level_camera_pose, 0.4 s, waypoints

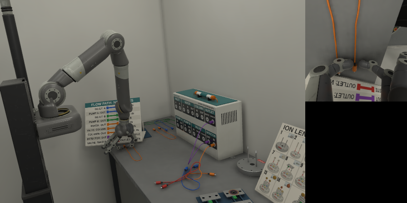R -247 684 1612, -13 98 14, -93 -7 -35, 13, tips 0 -19 157, 30 122 159, 0 17 160, -30 125 157. Base. Camera 689, -3 25 97, 99 11 0
R438671653487598514407493465013t500500500i500500500m500500500r500500500 B500500500

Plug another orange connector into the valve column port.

R438671653487598514407493465005t500504501i500502498m500496500
